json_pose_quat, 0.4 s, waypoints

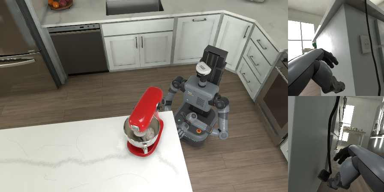R 586 -144 289, 68 -3 -74, 48 -74 47, 56, tips 16 10 124, 27 83 125, 6 83 124, -16 83 121. L 527 18 617, 71 -36 -61, -70 -38 -60, 55, tips 17 -11 124, 27 -83 124, 6 -83 124, -16 -83 121. Base. Camera 1445 395 2255, -52 -39 -76, -58 81 -2
{"right": {"position": [0.586, -0.144, 0.289], "rotation": [0.145, 0.871, 0.332, 0.333], "gripper": 0.056, "thumb": [0.016, 0.010, 0.124], "index": [0.027, 0.083, 0.125], "middle": [0.006, 0.083, 0.124], "ring": [-0.016, 0.083, 0.121]}, "left": {"position": [0.527, 0.018, 0.617], "rotation": [0.087, -0.707, 0.551, -0.435], "gripper": 0.055, "thumb": [0.017, -0.011, 0.124], "index": [0.027, -0.083, 0.124], "middle": [0.006, -0.083, 0.124], "ring": [-0.016, -0.083, 0.121]}, "base": [0.000, 0.000, 0.000]}

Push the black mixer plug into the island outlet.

{"right": {"position": [0.594, -0.133, 0.273], "rotation": [0.148, 0.873, 0.318, 0.339], "index": [0.027, 0.084, 0.125], "middle": [0.006, 0.083, 0.125], "ring": [-0.015, 0.083, 0.121]}, "left": {"position": [0.528, 0.018, 0.617], "gripper": 0.056, "ring": [-0.016, -0.084, 0.121]}}
